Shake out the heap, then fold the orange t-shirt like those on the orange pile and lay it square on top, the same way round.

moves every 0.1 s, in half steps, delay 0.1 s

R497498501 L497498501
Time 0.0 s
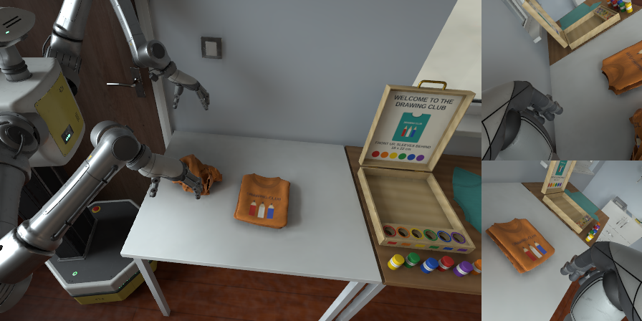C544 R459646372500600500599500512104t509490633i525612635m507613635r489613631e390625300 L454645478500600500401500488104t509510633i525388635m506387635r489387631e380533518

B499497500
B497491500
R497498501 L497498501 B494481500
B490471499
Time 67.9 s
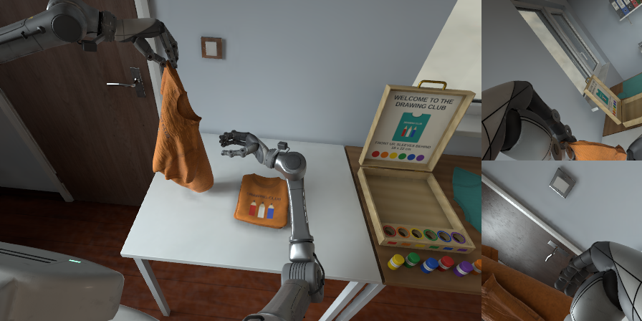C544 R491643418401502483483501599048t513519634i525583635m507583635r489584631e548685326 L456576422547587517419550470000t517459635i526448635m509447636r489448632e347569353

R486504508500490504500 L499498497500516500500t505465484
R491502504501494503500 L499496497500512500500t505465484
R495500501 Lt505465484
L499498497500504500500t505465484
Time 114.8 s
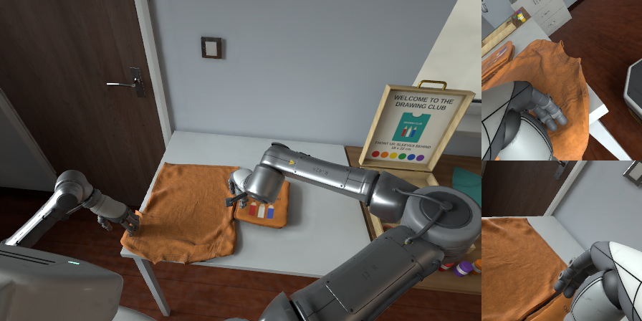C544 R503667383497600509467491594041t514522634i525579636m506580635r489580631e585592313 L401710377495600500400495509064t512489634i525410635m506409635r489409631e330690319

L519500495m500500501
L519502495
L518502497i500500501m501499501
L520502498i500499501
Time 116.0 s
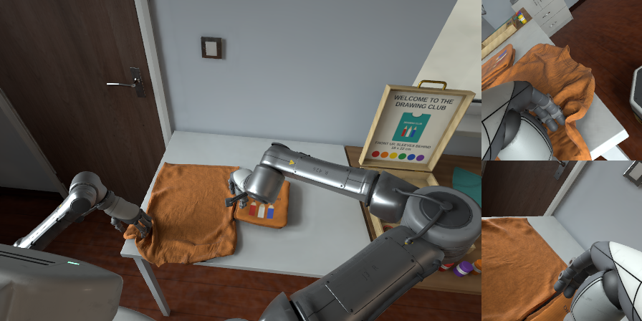C544 R503667383497600509467491594041t514522634i525579636m506580635r489580631e585592313 L413710376496600500400496509064t512489634i525410636m507409635r489409631e336693323

L518504497
L515504497
hold
hold
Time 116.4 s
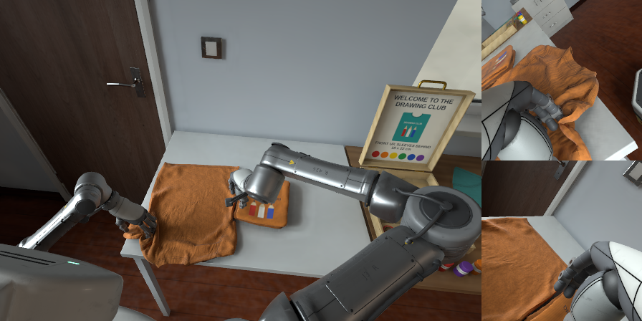C544 R504667383497600509467491594041t514522634i525579636m506580635r489580631e585592313 L417710375496600500400496509064t512489634i525409635m507409635r489409631e338693324

hold
hold
L498496499500500500500t500499500i500499500m500499501r500501500
L498494499t501496500i500504500m500504500r500504500
L498488499t501492500i500508500m500508500r500508500
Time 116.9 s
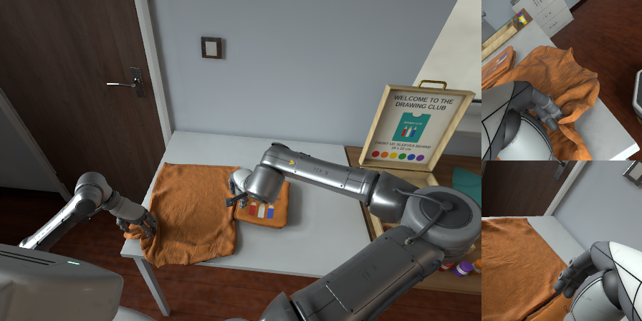C544 R504667383497600508467491594041t514522634i525579636m506580635r489580631e585592313 L417710376496600500400496509063t512488634i525409636m507408636r489410631e338693324

L498480499t502490500i500511500m500511499r500510500
L496474502501500498500t500494500i500503500m500502500r500505500
L494474506499500497500t501483498i499509499m500505499r500504500
L486482508499500497500t500501500i500502500m500502500
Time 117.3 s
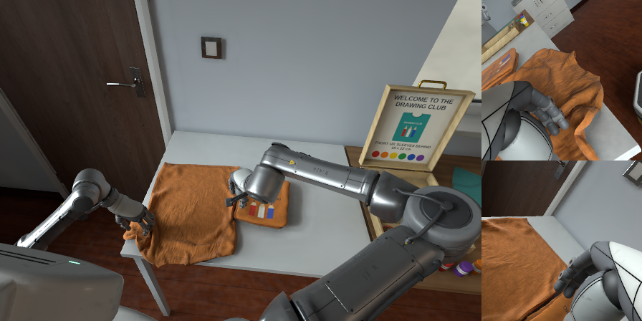C544 R504667383497600509467491594041t514522634i525579636m506580635r489580631e585592313 L416706376497600500400497509046t514480634i525417636m507416635r489418631e338692326

L477492507499500497500t500501500i500503500m500504500
L471500506t499505501
L469500505
L471500506501500498500m500501500
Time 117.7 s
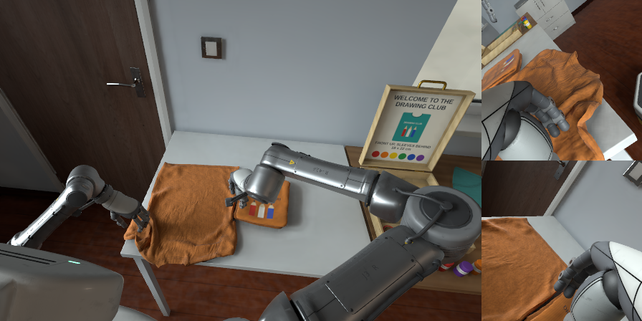C544 R503667383497600508467491594041t514522634i525579636m506580635r489580631e585592313 L412705378498600500400498509041t514478634i524421635m507420635r489420631e335690326

L472502504
L479510504
L488516500
L497514498
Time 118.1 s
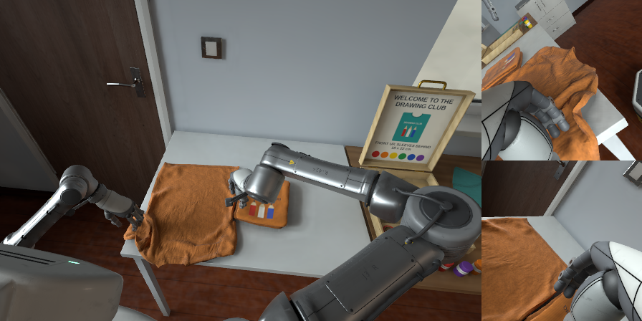C544 R503667383497600508467491594041t514522634i525579636m506580635r489580631e585592313 L407707379499600500400499509040t514478634i524421635m507421635r489420631e332689323

L499510497
hold
hold
hold
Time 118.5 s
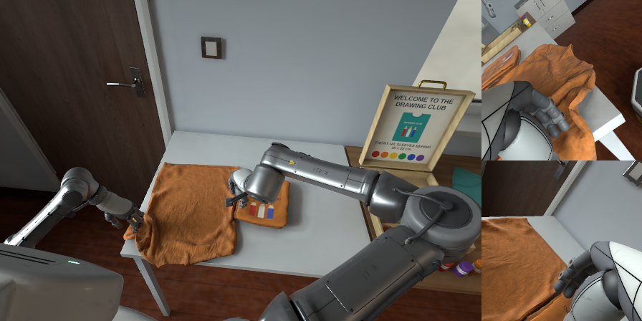C544 R503667383497600508467491594041t514522634i525579636m506580635r489580631e585592313 L406708379499600500400499509040t514478634i524421635m507421635r489420631e332690322

hold
L497502501
L495504501
L493506500
L492504498e503506495
L492504498
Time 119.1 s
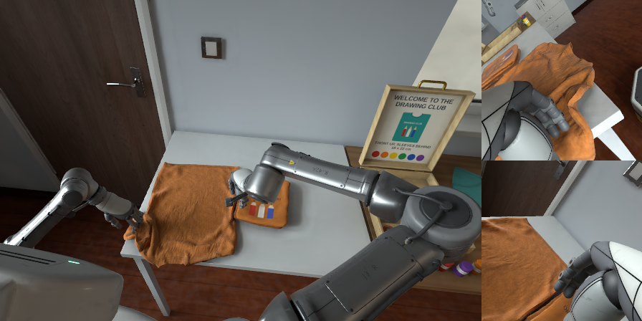C544 R503667383497600508467491594041t514522634i525579636m506580635r489580631e585592313 L405709379499600500400499509040t514478634i524421635m507421635r489420631e332690321

L494504499
hold
L498500499
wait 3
L500500500
L501502498
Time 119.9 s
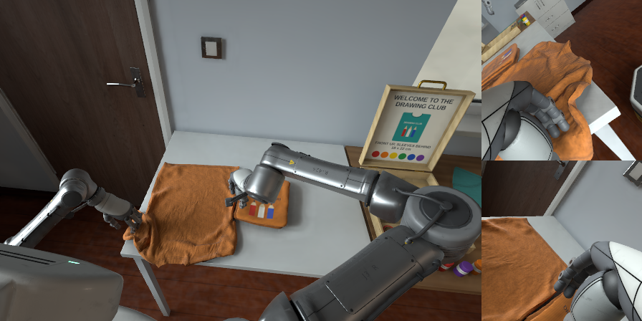C544 R503667383497600508467491594041t514522634i525579636m506580635r489580631e585592313 L404710379499600500400499509040t514478634i524421635m507421635r489420631e331691321

L508502498
L514502496
L518502497
L521502496i501498500
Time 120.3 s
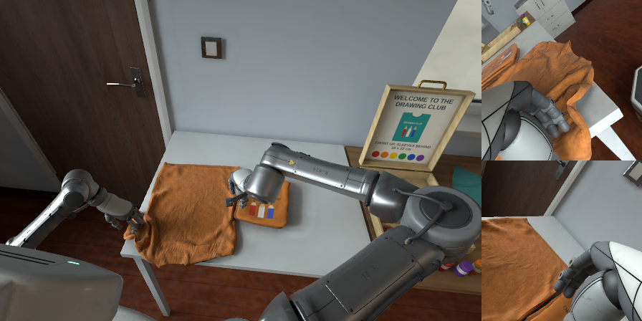C544 R503667383497600509467491594041t514522634i525579636m506580635r489580631e585592313 L407711379499600500400499509039t514478634i524423635m507422635r489420631e333691321

L521502496
L518502497m500499501
L518502497i500497501m500498501
L519504495
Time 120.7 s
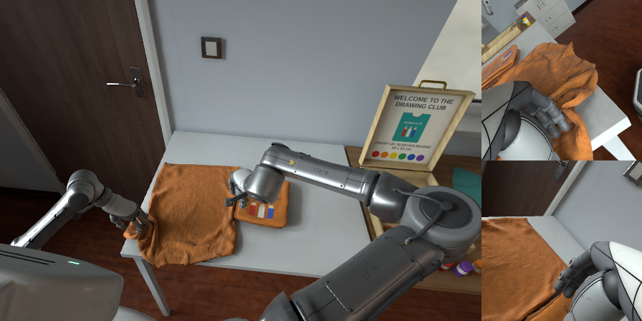C544 R503667383497600508467491594041t514522634i525579636m506580635r489580631e585592313 L411711379499600500400499509040t514478634i525422635m507422635r489420631e335692323

L521504496
L518504497
L511504497m500497501
Li500496501
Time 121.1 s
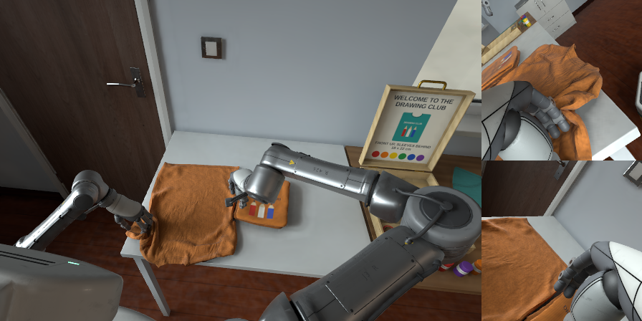C544 R504667383497600509467491594041t514522634i525579636m506580635r489580631e585592313 L414711379499600500400499509040t514478634i525422635m507422635r489420631e337693324

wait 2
L501504498t501496500i500503500m500503500r500503500
L504502498t501494500i500506500m500505500r500505500
L504502498m500505500r500505500
L502504497t501495500i500506500m500505500r500505500
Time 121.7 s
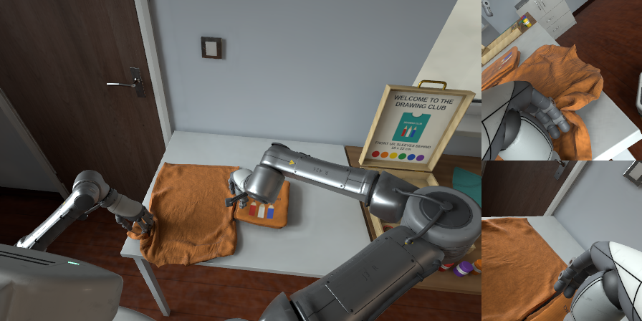C544 R504667383497600508467491594041t514522634i525579636m506580635r489580631e585592313 L415711379500600500400500509035t514475634i525423636m507423635r489422631e337693324

L502504497t501496500i500506500m500505500r500505500
L502504497t501496500i500506500m500505500r500505500
L504504498t501496500i500506500m500505500r500505500
Lt501496500i500506500m500505500r500505500
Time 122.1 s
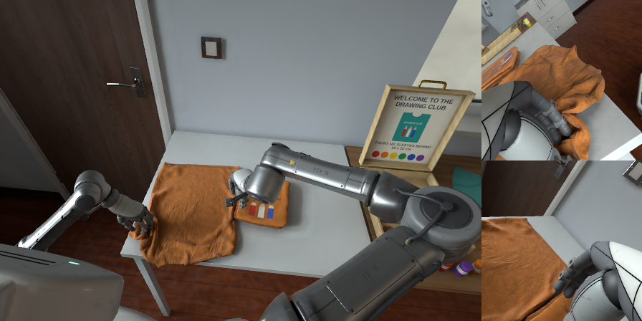C544 R504667383497600509467491594041t514522634i525579636m506580635r489580631e585592313 L416711378499600500400499509022t515469634i525431636m507431635r489430631e338693325

L504504498t501496500i500506500m500505500r500505500
Lt501496500i500506500m500505500r500505500
L502504497t501496500i500506500m500505500r500505500
L502504497t501496500i500506500m500505500r500505500
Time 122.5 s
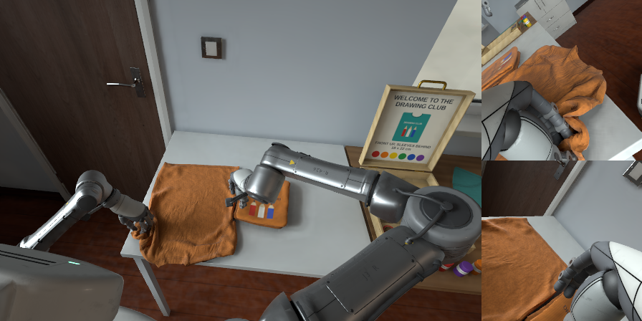C544 R504667383497600509467491594041t514522634i525579636m506580635r489580631e585592313 L417711378499600500400499509010t516464634i525439636m507437635r489436631e339693325

L504504498t501495500i500506500m500505500r500505500
L504504498t501495500i500506499m500505500r500505500
Lt501494500i500506499m500505500r500505500
L502504497t501494500m500505500r500505500
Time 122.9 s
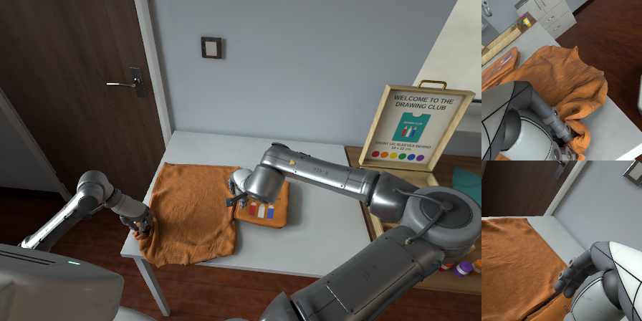C544 R504667383497600508467491594041t514522634i525579636m506580635r489580631e585592313 L418711378499600500400499509001t517461635i525445636m507443635r489442631e339693325

Lt500497499m500505500r500505500
L501504498t501489497i499505498m500503499r500504500
Lt503476491i497512495m499506496
L498502499t504465485i495517492m499508495
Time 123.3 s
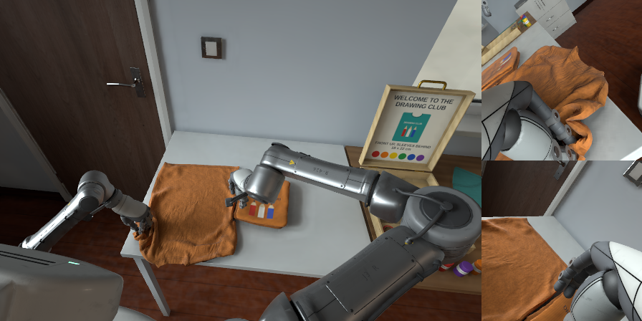C544 R504667383497600509467491594041t514522634i525579636m506580635r489580631e585592313 L418711378499600500400499509000t516462636i526447635m507446636r489448632e340693326

Lt505463484i494518492m499509495
L499502497t505464484
Lt504465484
L499504497t505465483
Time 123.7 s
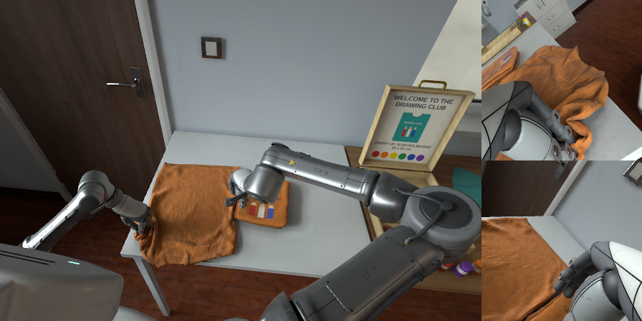C544 R504667383497600508467491594041t514522634i525579636m506580635r489580631e585592313 L418711378499600500400499509000t517460635i526447635m506446635r489448632e340693326

Lt505465484
Lt505465484
Lt505465484
L498498499499500497500t505465484
L497496498500500496500t505465484
L492492498500500493500t505465484
L488486497498500487500t505465484
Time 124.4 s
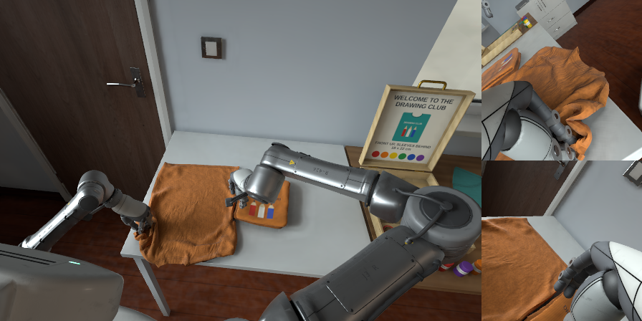C544 R504667383497600508467491594041t514522634i525579636m506580635r489580631e585592313 L418710378500600500400500509000t517460635i526447635m506446635r489448632e339694325

L483480497498500483500t505465484
L480478498499500481500t505465484
L479478497499502481500t505465484
L476482497498502480500t504465484
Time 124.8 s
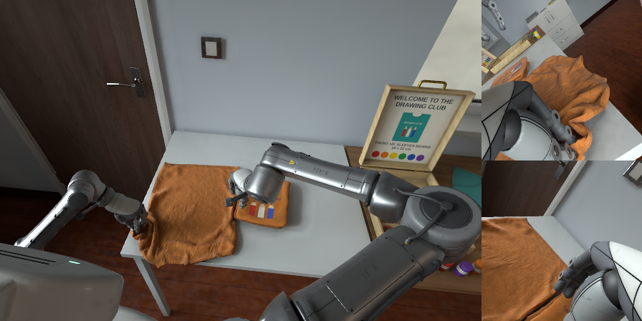C544 R503667383497600509467491594041t514522634i525579636m506580635r489580631e585592313 L415706378513599499401513509000t517459635i526447635m506446635r489448632e335694320

L473486498498500480500t504465484
L472488497498500480500t504465484
L469488498498500480500t504465483
L467488497498500480500t504465483
